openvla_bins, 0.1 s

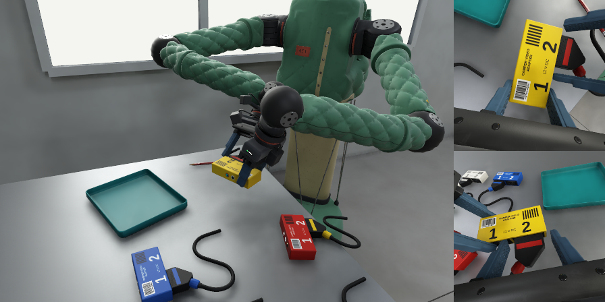R 29 19 860, -50 83 -24, -77 -30 56, 70. L 57 62 793, -27 73 63, 65 -34 68, 54. Camera 524, 2 -89 -46

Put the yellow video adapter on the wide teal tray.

132 121 131 128 128 128 171 127 128 128 128 128 128 103
